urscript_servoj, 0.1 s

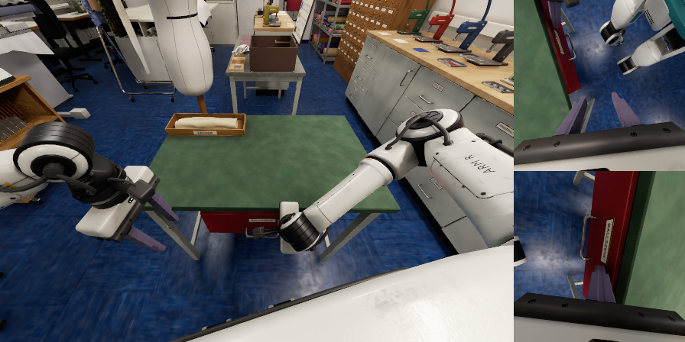R joints 80 33 -128 127 -150 79 39, 376 -168 714, 45 -11 -88, 85 -23 47, 0. L joints 71 48 -70 124 -94 96 141, 357 153 884, -3 -12 -99, -92 38 -2, 60. Torso joints 323. Base. Head -14 49. Camera 145 -19 1289, 64 -16 -75, -25 -97 0
servoj([1.4001, 0.5689, -2.2266, 2.2099, -2.6166, 1.3746, 0.6837]) # right
rq_move(255) # right
servoj([1.2422, 0.8409, -1.2215, 2.1712, -1.6324, 1.6706, 2.4691]) # left
rq_move(135) # left
set_torso([0.323])
set_base([0.000, 0.000, 0.0000])
set_head([-0.2499, 0.8514])

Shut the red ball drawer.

servoj([1.4053, 0.5739, -2.2249, 2.1966, -2.6162, 1.3722, 0.6773]) # right
servoj([1.2424, 0.8400, -1.2218, 2.1704, -1.6324, 1.6709, 2.4692]) # left
set_base([0.000, 0.000, -0.0004])
set_head([-0.2504, 0.8503])
